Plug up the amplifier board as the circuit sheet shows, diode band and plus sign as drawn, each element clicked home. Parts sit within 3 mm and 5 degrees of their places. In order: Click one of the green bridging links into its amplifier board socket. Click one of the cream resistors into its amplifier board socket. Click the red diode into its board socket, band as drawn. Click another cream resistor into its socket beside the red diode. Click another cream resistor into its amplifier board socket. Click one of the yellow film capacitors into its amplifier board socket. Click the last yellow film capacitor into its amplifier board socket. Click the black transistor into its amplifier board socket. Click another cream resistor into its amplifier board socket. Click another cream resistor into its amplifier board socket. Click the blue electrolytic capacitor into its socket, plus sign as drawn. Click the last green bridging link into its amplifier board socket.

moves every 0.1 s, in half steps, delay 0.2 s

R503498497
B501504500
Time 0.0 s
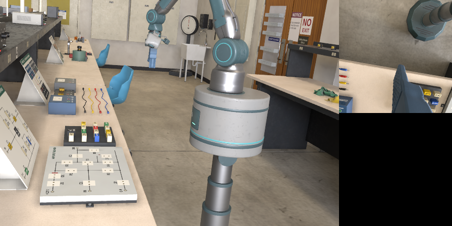C514 R481566749500600500514500401090e537439704

B502515500
B504529500
B505543499
B507553499
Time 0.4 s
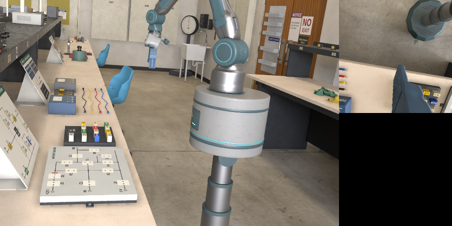C514 R481567746500600500514500401090e537439702

R503496497 B508558499
B508559500
B507557500
B506550500
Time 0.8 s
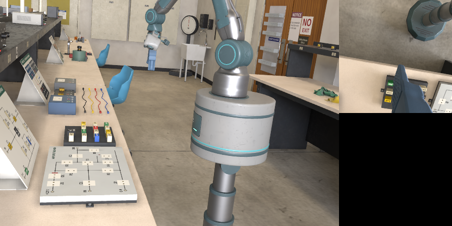C514 R481566722500600500514500401090e537439681

B505540499
B504526500
B502512500
hold
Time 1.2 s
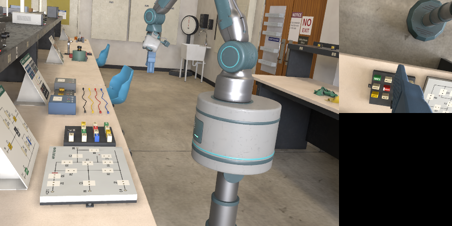C514 R481566704500600500514500401090e537439660

hold
hold
hold
hold
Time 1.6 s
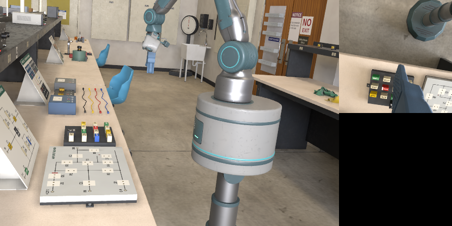C514 R481566702500600500514500401090e537439657

R503498500
R499506514506502501500
R490518535513504503500
R478532555519504505500
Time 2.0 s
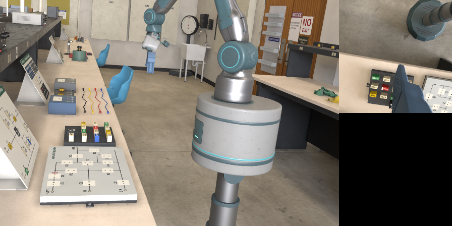C514 R481566702500600501513501401090e537439657

R468546574525504508500
R454556588530502514500
R436564592531500521500
R420570585529498528500
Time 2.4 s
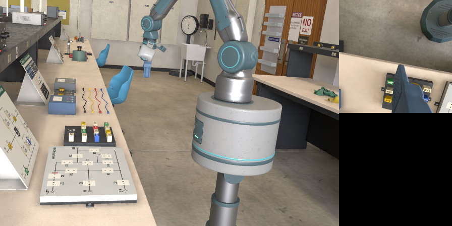C514 R475575715496599515510515402090e532443662

R407576567523494533500
R397582539515488540500
R396588509502484543500
R401590476489480543500
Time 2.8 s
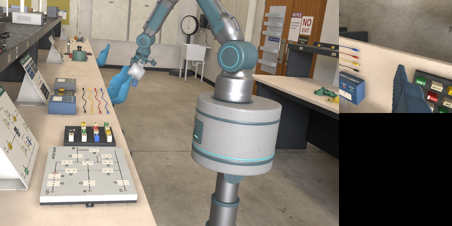C514 R457591732477592531508534406090e520454673

R414588450478478542500
R433584423468478537500
R454574413465480529500
R474562410464482522500
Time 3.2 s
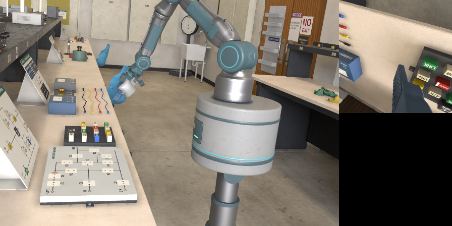C514 R437611725448584517512527404090e508471683

R488548417467484517500
R496534433473486512500
R501520457482492507500
R503506479490496503500
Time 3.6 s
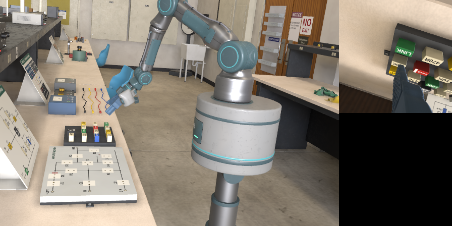C514 R431623708436577491521506402090e502485689

hold
hold
R502498499
hold
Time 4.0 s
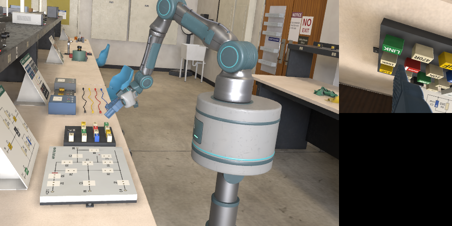C514 R431625704435575484524500403090e502489691

hold
R503496497
R506494495
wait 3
R503506495500500500460
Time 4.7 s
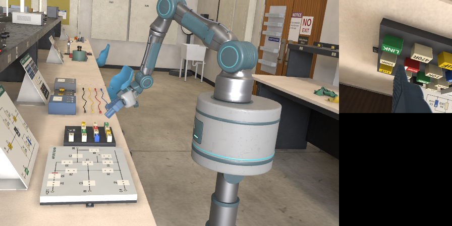C514 R432625704435575484524500403090e502489691

R505514493498500501460
R505518493498498501460
R503516497500498500460
R503516497501500502477
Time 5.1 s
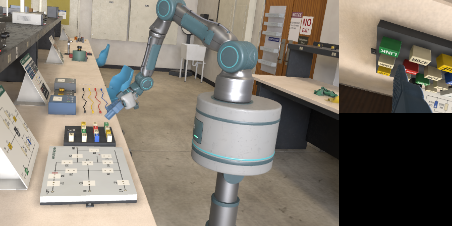C514 R432627703435574484524499403087e501490691

R502518496
R503526497
R503532500
R501530502
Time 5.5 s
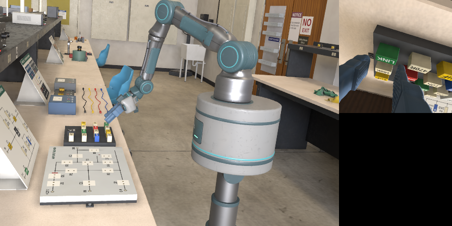C514 R432631703435574483524499403043e500494692

R500520503
R503510500
hold
hold
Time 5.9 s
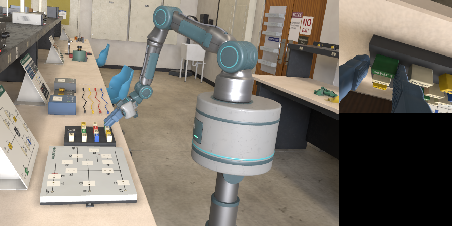C514 R432638704435574483524499403043e499500694

hold
R502498499500500500460
R502498499500500500460
R502498499500500500460
hold
R503496497500500500490
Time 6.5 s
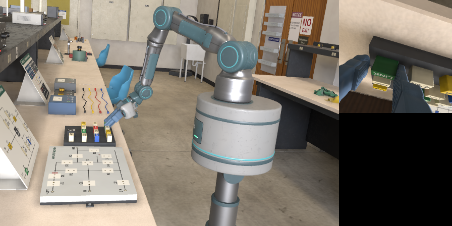C514 R432638704435574483524499403042e499501694

R503496497500500500490
R503496497500500500490
hold
hold
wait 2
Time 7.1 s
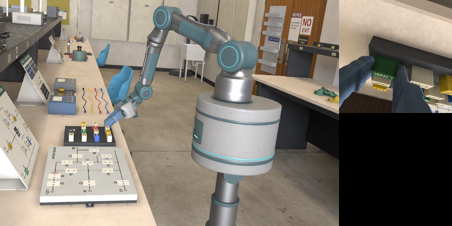C514 R432638704435574483524499403036e499501694

R502480499
R502460499
R502442499
R502436493
R500442472
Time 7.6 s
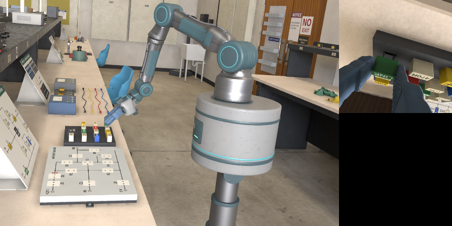C514 R432633704435574483524499403036e499497693

R497454440
R493466407
R490474386
R491480374
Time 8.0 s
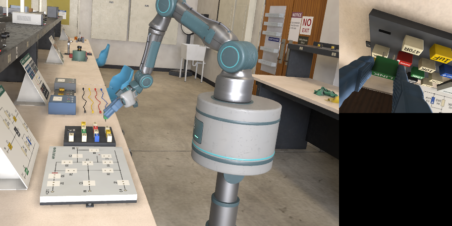C514 R431623698435574483524499403036e500486688

R492484369
R492486369
R490488370
R490490370
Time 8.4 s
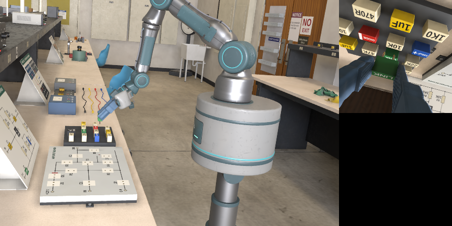C514 R429619669435574484524500403036e494479671

R491492367
R491492367
R492492369
R492494369
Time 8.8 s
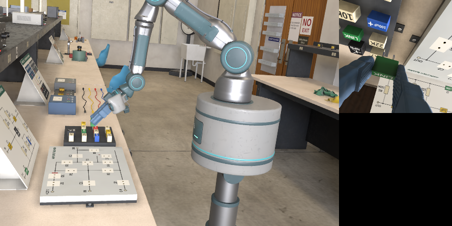C514 R426617642435574484524500403036e488477651

R492496369500500500500
R489496368
R489496368
R492498369
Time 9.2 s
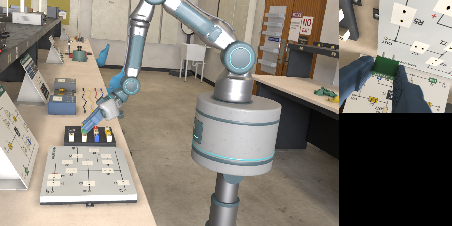C514 R424617614435574484523500403036e486476628

R490500370
R492500371
R490500370
R492502371
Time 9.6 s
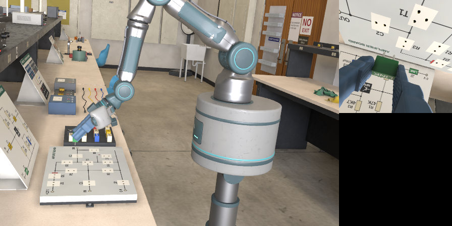C514 R421617586435574485523500403036e488477606

R492504371
R490506373
R490508376
R491512390
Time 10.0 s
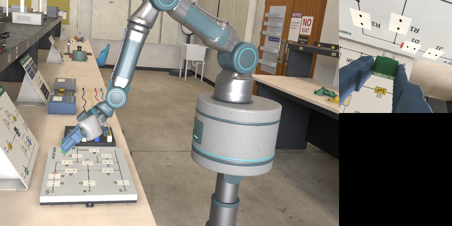C514 R419619558435575485523500403036e492482588

R492516410
R496522446
R499526477
R502516496
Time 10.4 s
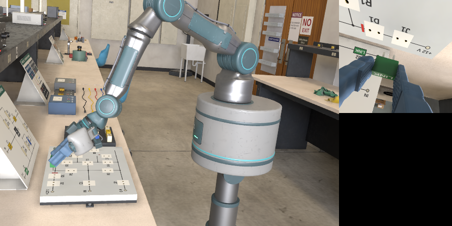C514 R417622536435575485523500403036e496490575

R501504502
hold
hold
hold
hold
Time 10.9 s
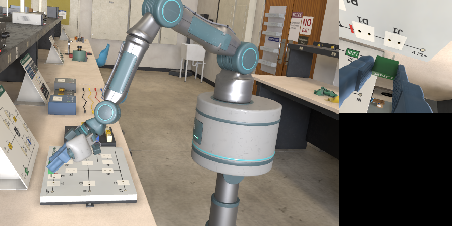C514 R417626534435574484524500403036e495494572

R501496507
hold
R501496507
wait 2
R503500500
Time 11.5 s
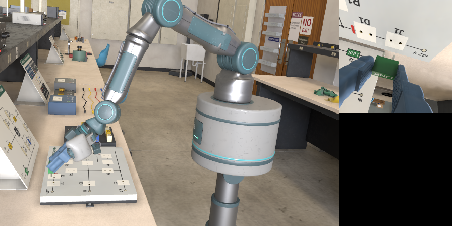C514 R417626534435574484524500403036e495494573

R512512498
R517526496497498500500
R516524497
R508516501
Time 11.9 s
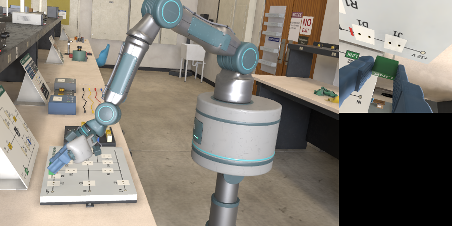C514 R417627534435574484523500403036e495495572

R503512503
R501516504
R501518502
R504520502
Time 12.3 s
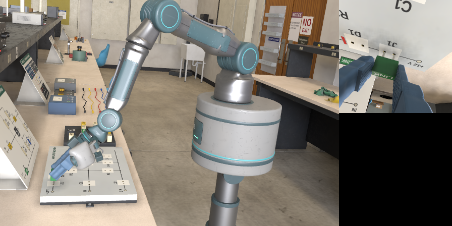C514 R419632534435574483524499403036e494498571

R503522503
R503522503
R503518503
hold
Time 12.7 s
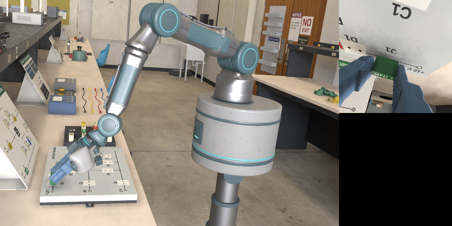C514 R419635534435574483524499403036e494502570

hold
R503502503
R503496503499500498510
R503496503499500498507
hold
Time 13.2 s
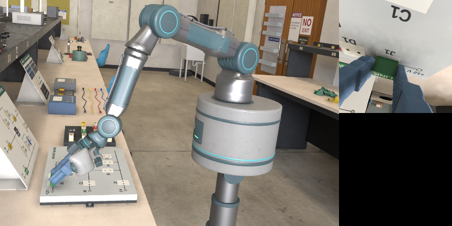C514 R419636533435574483524499403036e493503570

hold
R503492503
R504478502
R503460500
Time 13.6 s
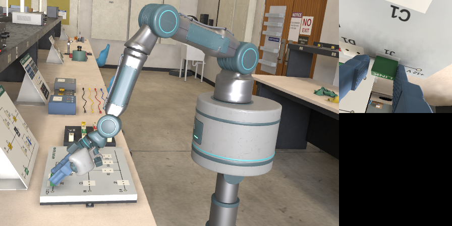C514 R419636533435574483525499403044e493502570

R503444500
R502438506500502500500
R500452537500514500500
R499472574502526499486
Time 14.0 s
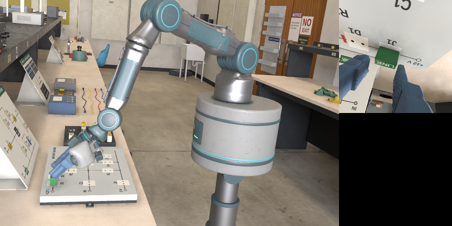C514 R419629533435574483525499403044e495496571

R496486608502532499500
R496490629500536500500
R497494640500536500500
R497494643502536499500
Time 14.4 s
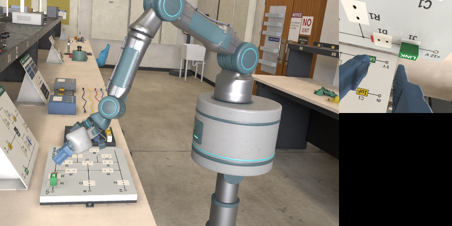C514 R418622546434575493509499400043e495489576

R497496643502536499500
R498498645503536500500
R498496645503536500500
R497496643500536500500
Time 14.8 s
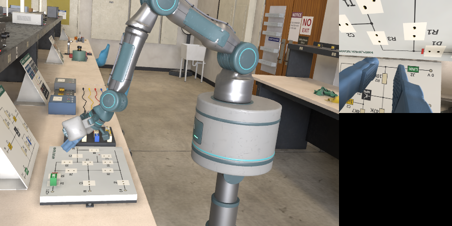C514 R417622576435575510484498401030e491485587

R498498645500534500500
R498500645502534499500
R500500643502534499500
R500500641502534499500
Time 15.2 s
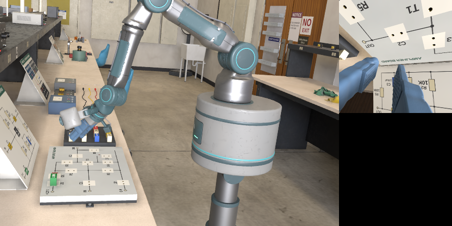C514 R416622606440575526460499409030e486483600

R500500641503534500500
R500502641503536500500
R499502639500536500500
R499502639500534500500
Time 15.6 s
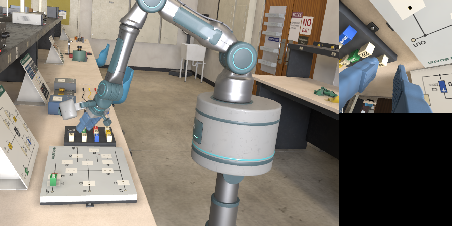C514 R416622636448576540438499421030e482484616

R499502639500534500500
R502504639502534499500
R500506638502536499500
R501508635501536502500
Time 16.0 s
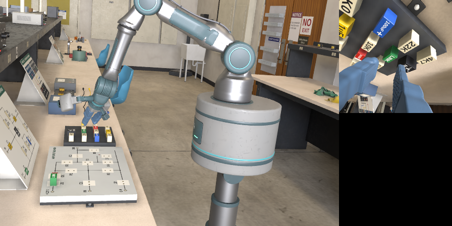C514 R415623666461576551420499440030e479487632

R500510622501534502500
R502512605500530500500
R502516577500524500500
R503516550501520502500
